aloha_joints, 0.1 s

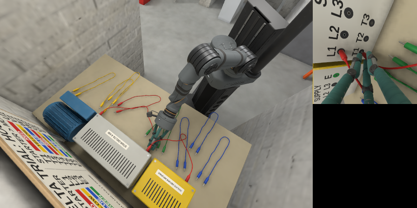R joints -86 74 58 115 -17 -58 -130, 562 393 63, 60 56 -57, 38 -83 -41, 16. Torso joints 822. Base. Camera 586 518 831, -13 -43 -90, -97 25 3
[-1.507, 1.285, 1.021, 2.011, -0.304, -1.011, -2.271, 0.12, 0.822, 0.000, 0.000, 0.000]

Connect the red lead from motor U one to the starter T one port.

[-1.503, 1.277, 1.022, 2.003, -0.304, -1.003, -2.270, 0.00, 0.822, 0.000, 0.000, 0.000]
